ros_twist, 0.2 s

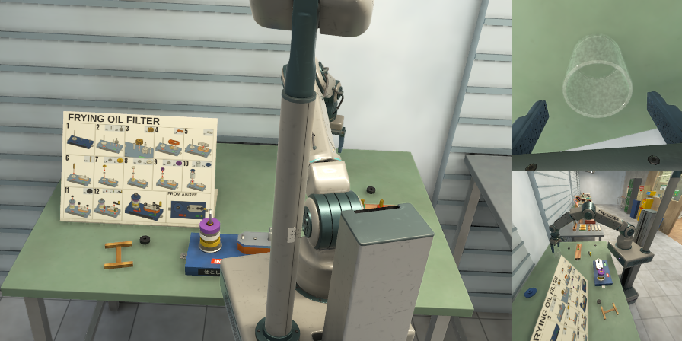R 703 -230 116, 17 -11 -98, 50 87 -1, 99. Base. Camera -828 419 1060, 81 -22 -54, -24 -97 4

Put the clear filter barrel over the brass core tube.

twist: {linear: {x: -0.001, y: 0.003, z: -0.023}, angular: {x: 0.00, y: 0.00, z: 0.00}}
gripper: {position: 0.099}
cmd_vel: {linear: {x: 0.000, y: 0.000}, angular: {z: 0.00}}
